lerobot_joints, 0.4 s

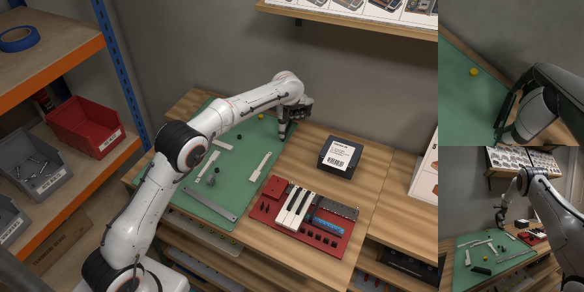R joints 17 43 61 2 50 -40, 831 -170 926, -5 0 -100, 100 3 -5, 65, tips 21 7 177, 21 125 178, 9 62 106, -14 57 94, -30 56 85. Torso joints 443. Base. Camera -86 -450 1801, 58 38 -71, 47 -88 -9
{"j1.pos": 16.7, "j2.pos": 43.5, "j3.pos": 61.5, "j4.pos": 2.0, "j5.pos": 50.4, "j6.pos": -39.9, "grip.pos": 48, "thumb_x.pos": 21.4, "thumb_y.pos": 7.1, "thumb_z.pos": 176.5, "index_x.pos": 21.3, "index_y.pos": 125.4, "index_z.pos": 178.2, "middle_x.pos": 8.8, "middle_y.pos": 61.9, "middle_z.pos": 105.9, "ring_x.pos": -13.7, "ring_y.pos": 57.2, "ring_z.pos": 94.0, "little_x.pos": -30.5, "little_y.pos": 55.6, "little_z.pos": 85.0, "t1.pos": 443.1, "forward.pos": 0.0, "left.pos": 0.0, "turn_left.pos": 0.0}

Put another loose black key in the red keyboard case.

{"j1.pos": 16.9, "j2.pos": 42.4, "j3.pos": 63.7, "j4.pos": 2.8, "j5.pos": 49.3, "j6.pos": -40.3, "grip.pos": 48, "thumb_x.pos": 21.5, "thumb_y.pos": 7.0, "thumb_z.pos": 176.5, "index_x.pos": 21.3, "index_y.pos": 125.5, "index_z.pos": 177.8, "middle_x.pos": 8.8, "middle_y.pos": 62.6, "middle_z.pos": 105.4, "ring_x.pos": -13.6, "ring_y.pos": 57.2, "ring_z.pos": 93.9, "little_x.pos": -30.2, "little_y.pos": 55.6, "little_z.pos": 85.1, "t1.pos": 443.1, "forward.pos": -0.1, "left.pos": -0.1, "turn_left.pos": 0.0}
